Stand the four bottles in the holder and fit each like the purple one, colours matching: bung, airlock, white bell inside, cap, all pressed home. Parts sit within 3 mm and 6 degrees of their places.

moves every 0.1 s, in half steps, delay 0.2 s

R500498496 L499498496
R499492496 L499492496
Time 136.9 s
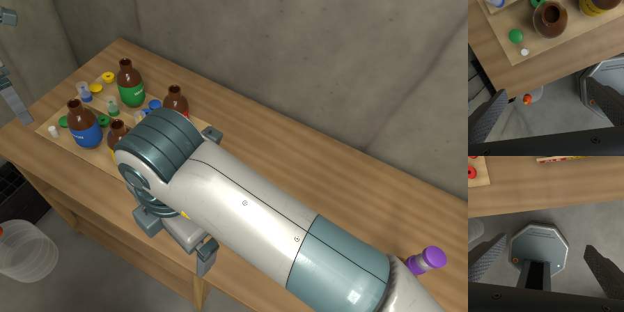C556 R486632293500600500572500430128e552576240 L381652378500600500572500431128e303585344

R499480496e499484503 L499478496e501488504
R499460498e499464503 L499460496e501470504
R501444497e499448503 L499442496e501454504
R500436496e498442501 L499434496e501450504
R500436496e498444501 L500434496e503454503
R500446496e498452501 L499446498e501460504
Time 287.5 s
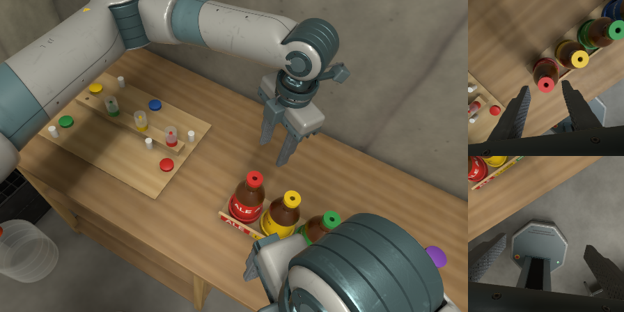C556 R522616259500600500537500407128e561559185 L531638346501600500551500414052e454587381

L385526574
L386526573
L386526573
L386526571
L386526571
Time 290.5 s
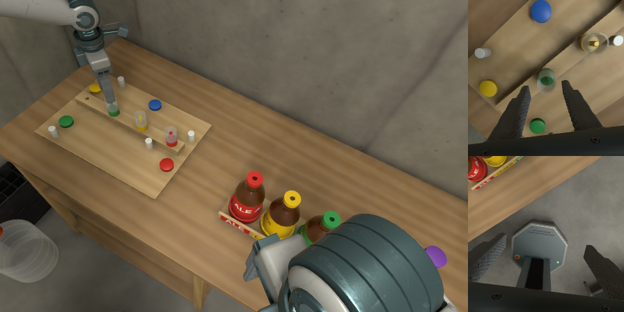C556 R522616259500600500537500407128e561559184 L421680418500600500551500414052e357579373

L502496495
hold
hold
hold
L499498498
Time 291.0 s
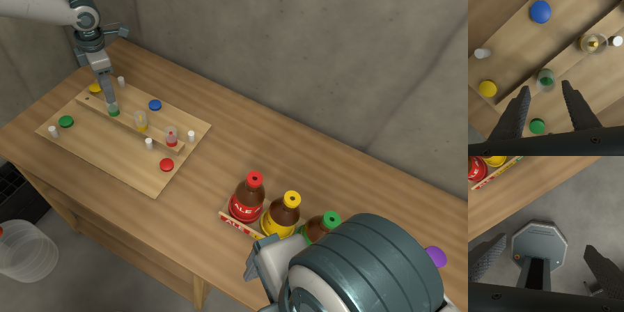C556 R522616259500600500537500407128e561559184 L422680418500600500551500414052e357579373

hold
hold
L499510498
L499524498
L499546498
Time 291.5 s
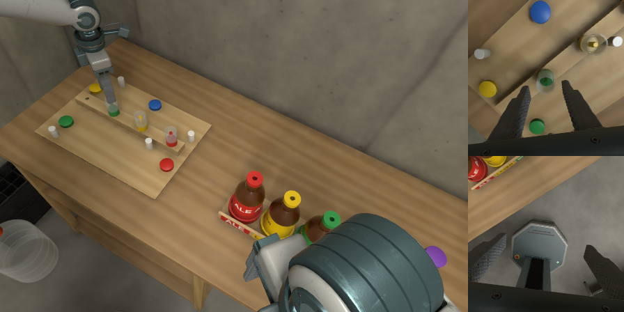C556 R522616259500600500537500407128e561559184 L422680418500600500551500414052e357579373

L499560498
L499566498
L497562497
L499552496
L499540496
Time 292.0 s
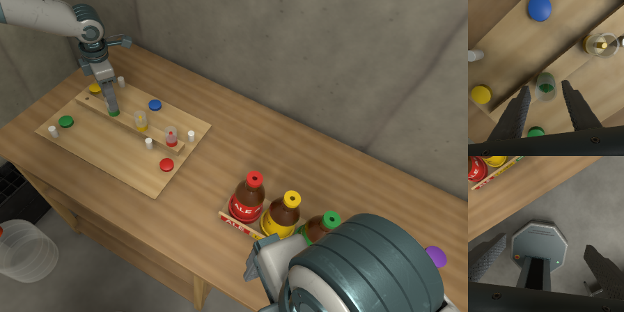C556 R522616259500600500537500407128e561559184 L422690418500600500551500414052e361580375

L499524498
L499512498
hold
hold
hold
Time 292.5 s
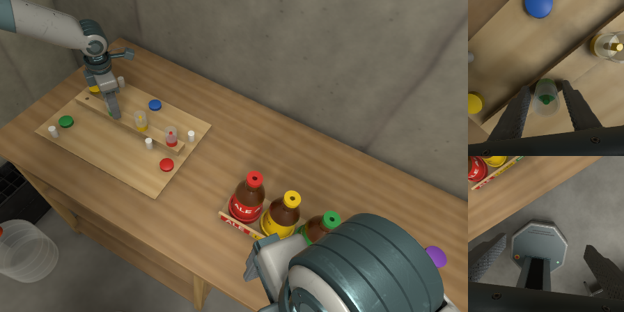C556 R522616259500600500537500407128e561559184 L422699418500600500551500414052e365582377

L499496498500500500460
L499496498500500500460
L499496498500500500460
L499498496500500500490
L499490496500500500490
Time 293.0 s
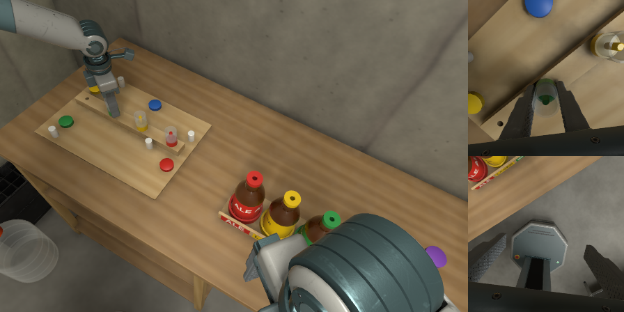C556 R522616259500600500537500407128e561559184 L422699418500600500551500414034e365582378

L499474496500500500490e490502495
L499456498e481498490
L499440498
L499438498
L499446498
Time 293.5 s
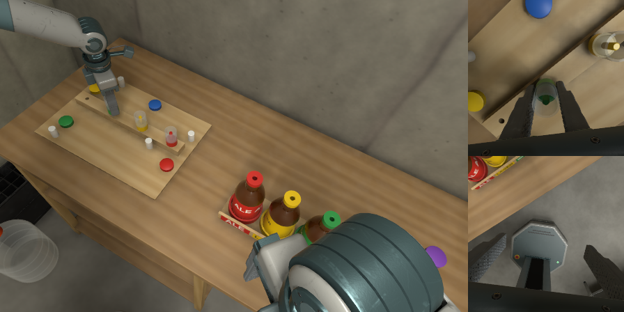C556 R522616259500600500537500407128e561559184 L422696418500600500551500414034e363582377

L499462496
hold
hold
L499496498
hold
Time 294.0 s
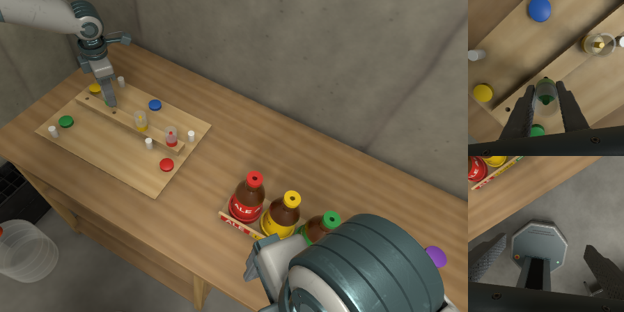C556 R522616259500600500537500407128e561559184 L422686418500600500551500414034e359580374

hold
L511478489
L528458479
L557442459
L581440442
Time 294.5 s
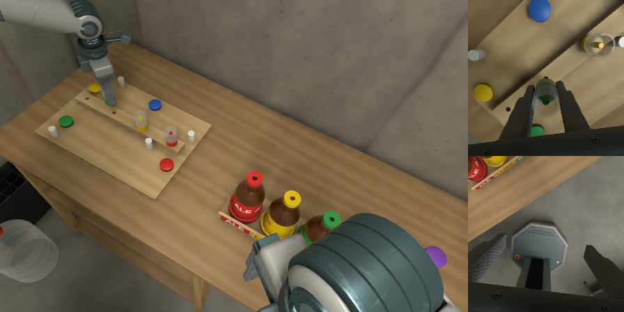C556 R522616259500600500537500407128e561559184 L422686418500600500551500414034e359580374

L599444428
L608450423
L610456422
L611460421
L611464421
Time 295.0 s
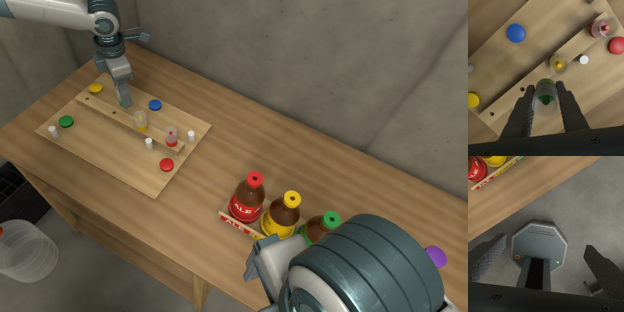C556 R522616259500600500537500407128e561559184 L439674407500600500551500414034e363581377

L611466420
L611466420
L611466420
L611464420e609524529
L611466421e616518524
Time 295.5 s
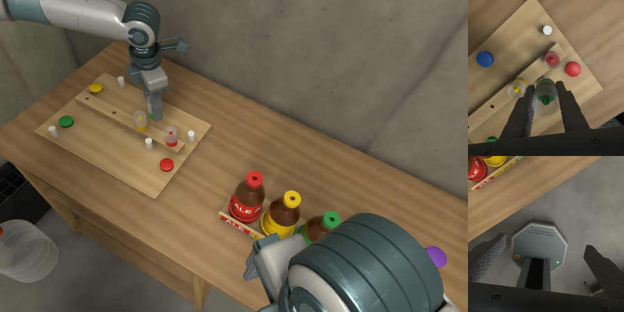C556 R522616259500600500537500407128e561559184 L463667390500600500551500414034e379586384

L611464421e625512519
L611466421
L611466420
L611466420
L611468420
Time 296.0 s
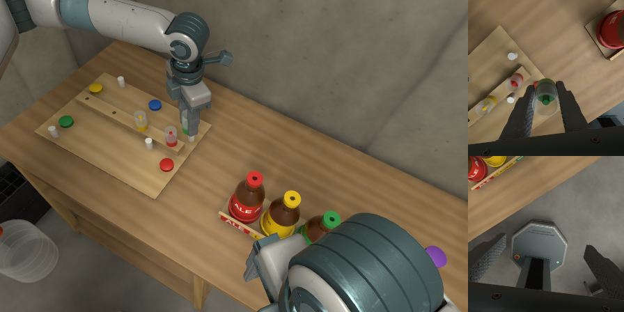C556 R522616259500600500537500407128e561559184 L488660374500600500551500414034e404590389

L613470421
L613472419e639502477
L613476419e638498469
L613478419e636496464
L613482419e631494457
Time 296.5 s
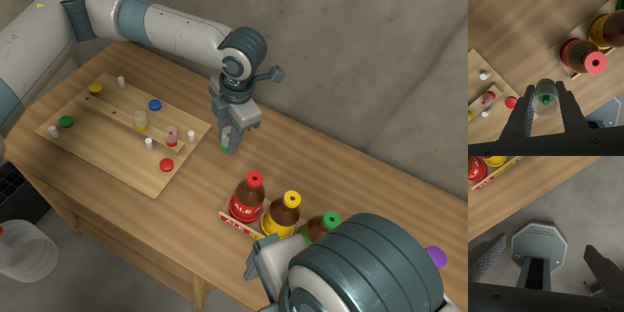C556 R522616259500600500537500407128e561559184 L512653358500600500551500414034e433592387

L613486419e630496449
L614484418501500497500e626496442
L614490418
L614492418
L614492418
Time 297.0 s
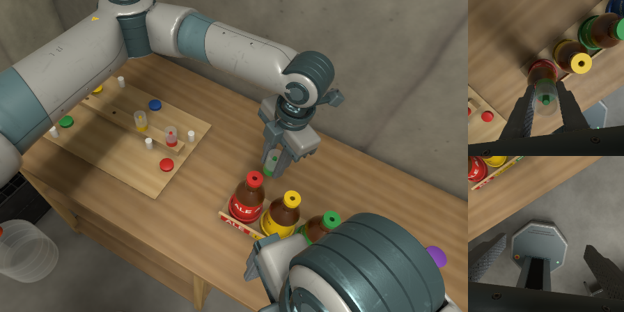C556 R522615259500600500537500407128e560559185 L537650341499600500551500414034e461590378

L611494420
L601498428
L584502438
L562508455
L540512470
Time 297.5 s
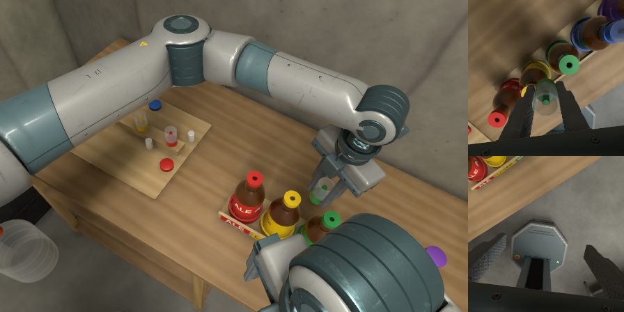C556 R522616259500600500537500407128e560559185 L562649324499600500551500414034e486590361

L520510486
hold
L499500498
hold
hold
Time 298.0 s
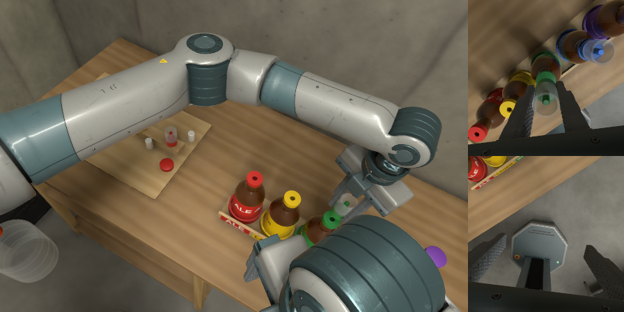C556 R522616259500600500537500407128e560559185 L571651318500600500551500414034e493591353

hold
hold
L497498499
hold
hold
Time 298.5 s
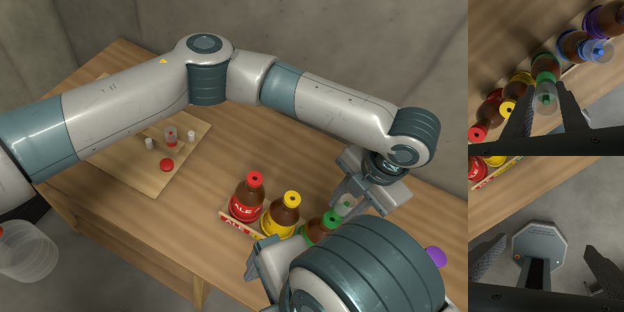C556 R522616259500600500537500407128e560559185 L571651318500600500551500414034e493591353

L497500499
L497502499
L497506499
L497508499
L497510499
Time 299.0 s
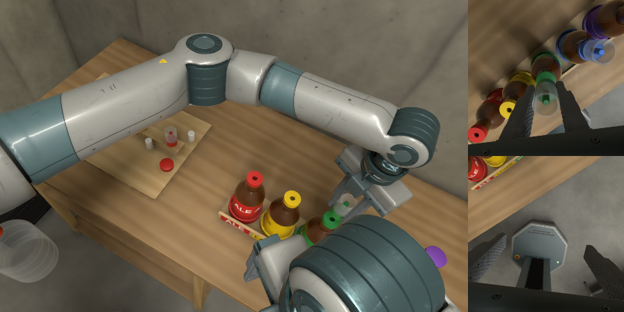C556 R522616259500600500537500407128e560559185 L571652318500600500551500414034e493591354

L497512499
L497512497e506504493
L497512497e506504493
L497512499e503502497
L497514499
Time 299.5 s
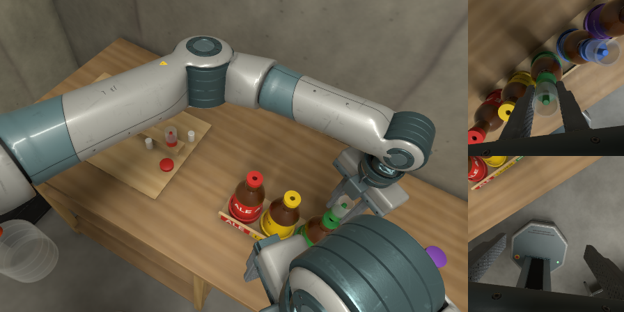C556 R522616259500600500537500407128e560559185 L571654318500600500551500414034e493593354

L497512499
L497512499
L497512499
L497512499
L497512499
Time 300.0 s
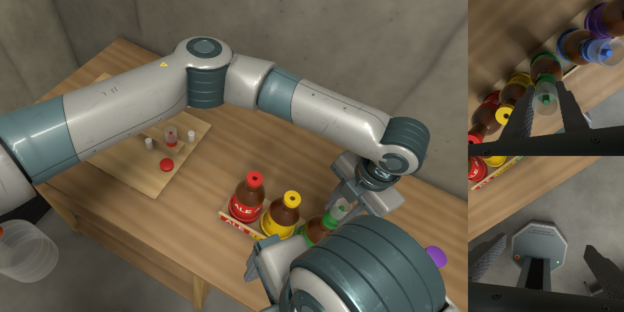C556 R522616259500600500537500407128e560559185 L571657318500600500551500414034e493593354

L497514499
L497514499
L497512499
L497518499
L497522499
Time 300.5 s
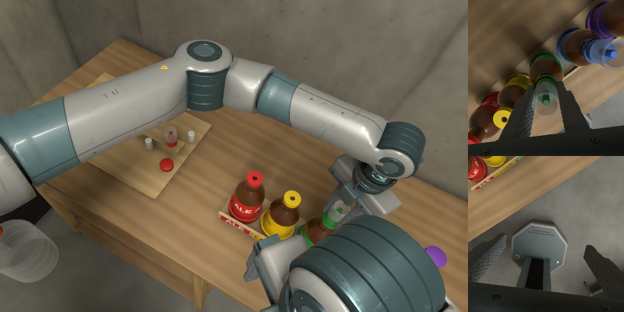C556 R522615259500600500537500407128e560559185 L571660318500600500551500414034e493595354

L497528499
L497532499
L497538499
L497542499
L496546500
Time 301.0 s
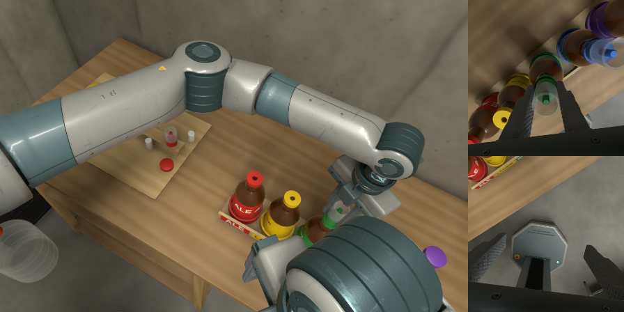C556 R522615259500600500537500407128e561559185 L571660318501600500551500414034e493595353

L500500500
hold
R503500501
L497502499
hold
